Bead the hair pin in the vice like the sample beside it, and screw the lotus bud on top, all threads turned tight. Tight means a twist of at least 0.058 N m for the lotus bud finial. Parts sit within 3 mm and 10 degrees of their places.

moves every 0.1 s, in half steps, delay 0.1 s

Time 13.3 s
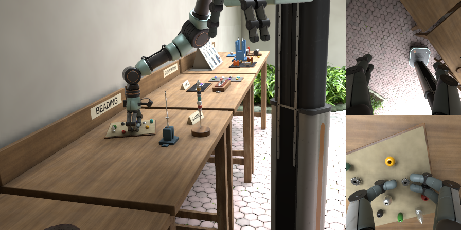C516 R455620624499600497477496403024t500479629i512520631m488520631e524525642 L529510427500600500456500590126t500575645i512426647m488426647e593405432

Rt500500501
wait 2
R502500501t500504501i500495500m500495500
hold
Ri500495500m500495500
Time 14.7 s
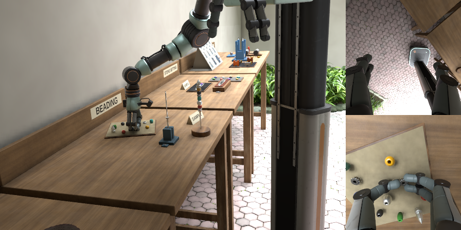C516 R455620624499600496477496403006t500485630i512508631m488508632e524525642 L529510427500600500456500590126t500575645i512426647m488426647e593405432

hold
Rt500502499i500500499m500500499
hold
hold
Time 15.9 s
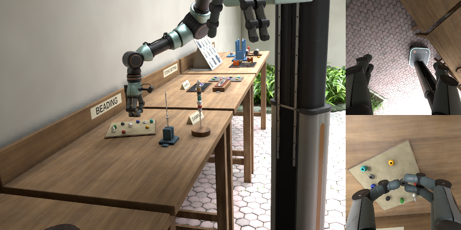C516 R458602621498600497465497407007t500486629i512509630m488509630e526517653 L529510428500600500456500590126t500575645i512426647m488426647e593405432

R553416449501540498500
R554422447503540499500
R554422445503540497500
R556424446501538496500
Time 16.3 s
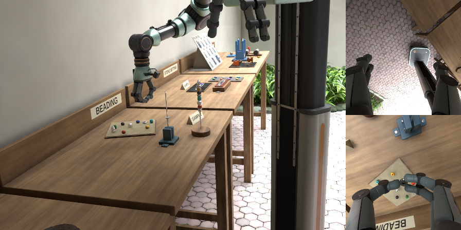C516 R469585610499600499440499420007t500486629i512509630m488509630e528508661 L529510428500600500456500590126t500575645i512426647m488426647e593405432

R554430447501532498500
R547442453501524498500
R539456463499514497500
R527474474498506499500t500502500i500498499m500498499
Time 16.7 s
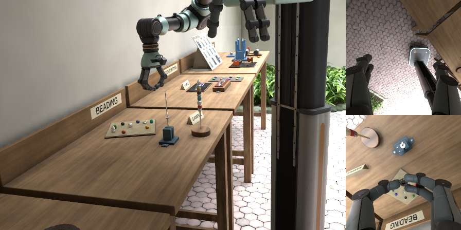C516 R480571599500600500425500434007t500486629i512509630m488509630e530509661 L529510427500600500456500590126t500575645i512426647m488426647e593405432

R517486483
R510492491
R506496496
hold
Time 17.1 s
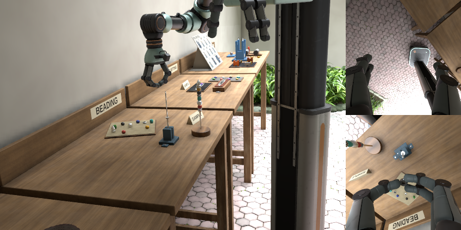C516 R483569596500600500424500435006t500486629i512509630m488509630e532512659 L529510427500600500456500590126t500575645i512426647m488426647e593405432

hold
hold
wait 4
R512500490
R524500477
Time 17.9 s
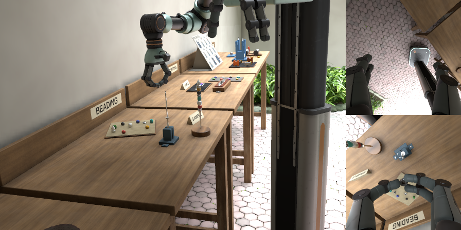C516 R483569596500600500424500435006t500486629i512509630m488509630e534514657 L529510427500600500456500590126t500575645i512426647m488426647e593405432

R529502468
R531502467
R527502474
R517500483
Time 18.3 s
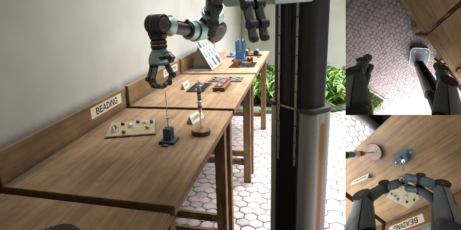C516 R488570590500600499424500435006t500486629i512509630m488509630e545525644 L529510427500600500456500590126t500575645i512426647m488426647e593405432

R509500493
R505500498
hold
hold
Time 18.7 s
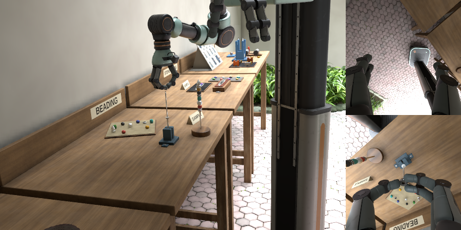C516 R490570588500600500424500435006t500486629i512509630m488509630e548527640 L529510427500600500456500590126t500575645i512426647m488426647e593405432

hold
hold
hold
hold
R501500503
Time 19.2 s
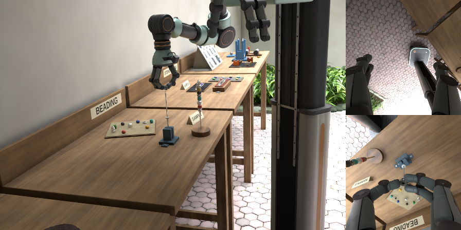C516 R490570588500600500424500435006t500486629i512509630m488509630e548527640 L529510427500600500456500590126t500575645i512426647m488426647e593405432

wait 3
R501504503
R501508503
R501512503
R502512501
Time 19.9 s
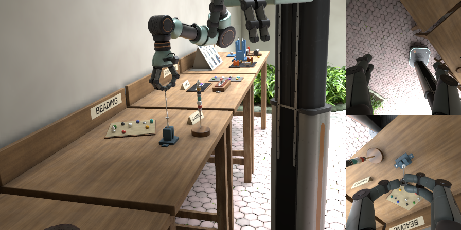C516 R490571588500600500424500435006t500486629i512509630m488509630e549527640 L529510427500600500456500590126t500575645i512426647m488426647e593405432

R502516501
R502522501
R501538503502500501500t500502499i500499500m500498500
R503552503
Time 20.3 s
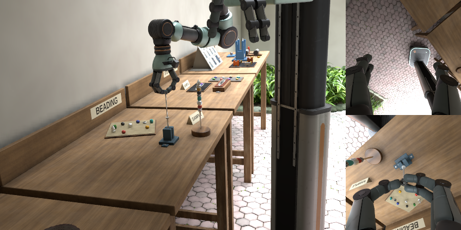C516 R490575588500600500424500435005t500487629i512509630m488509630e551528638 L529510427500600500456500590126t500575645i512426647m488426647e593405432

R503564503
R503566503i500498500
R501556503m500497499
R503542503
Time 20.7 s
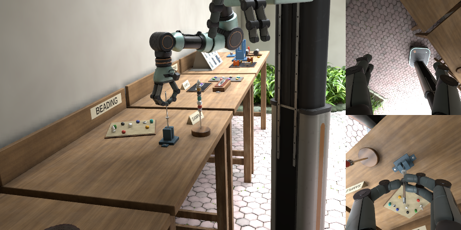C516 R490587588500600500424500435005t500487629i512509631m488509631e556530632 L529510427500600500456500590126t500575645i512426647m488426647e593405432

R501522503i500497499
R503508503t500502500
hold
hold
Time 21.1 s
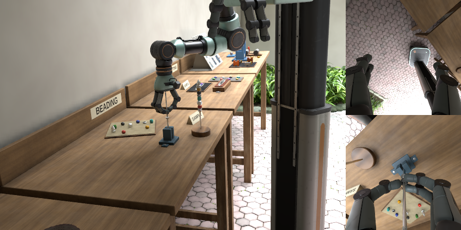C516 R490593588500600500424500435004t500487629i512509631m488509631e557530630 L529510427500600500456500590126t500575645i512426647m488426647e593405432

Rt500501500i500498499m500498499
Rt500499500i500499500m500499500
Rt500498500i500501500m500501500
Rt500496500i500503500m500503500
Rt500495500i500504500m500504500
Rt500492500i500510499m500510499
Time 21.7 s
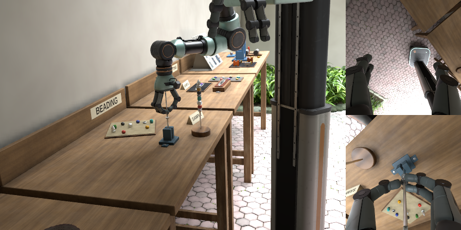C516 R490593588500600501424500435007t500486629i512510632m488510632e557530630 L529510427500600500456500590126t500575645i512426647m488426647e593405432

Rt500496500i500510499m500510499
R500498500i500507499m500507499
Ri500502500m500502500
Ri500499500
